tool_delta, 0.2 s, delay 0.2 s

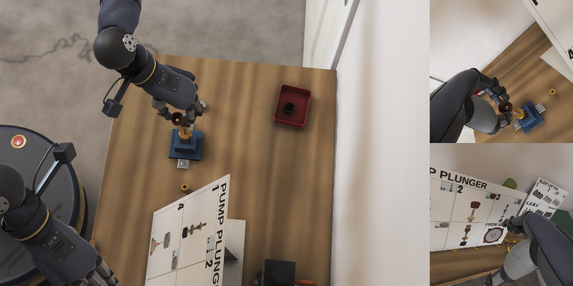R -192 1049 246, 0 100 0, 77 0 -64, 96, tips 15 -12 123, 21 106 124, 4 106 125, -13 107 122, -28 104 102. L -63 1191 573, 0 100 0, -98 0 20, 18, tips 15 -29 124, 24 -62 125, 6 -62 125, -10 -40 58, -21 -41 52. Base. Camera 1360, 1 92 40, 100 -1 0

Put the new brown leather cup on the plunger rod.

R500500500 L485492499500500500485t500492498i499503500m500504499r499499499l500499499 B500500500
